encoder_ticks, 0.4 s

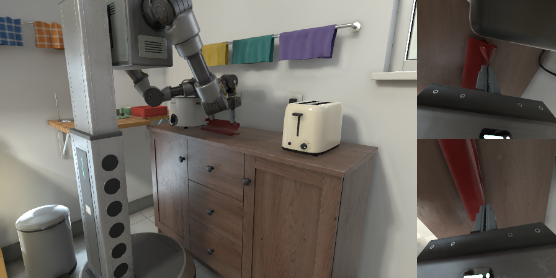R joints 29 2 -39 86 50 -107 -98, 560 -125 874, 17 -1 -99, 98 -8 17, 2. L joints 29 -10 -29 79 10 -101 106, 570 35 873, 16 -1 -99, 98 -7 16, 2. Torso joints 833. Base. Camera -480 -952 1080, 70 68 -23, 70 -72 -1
2384,2067,1605,3030,2619,826,936,2,2376,1939,1716,2951,2166,901,3260,2,833,0,0,2048

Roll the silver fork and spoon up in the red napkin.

2436,1987,1732,2834,2567,875,866,2,2468,1886,1798,2731,2152,947,3218,2,833,0,0,2048
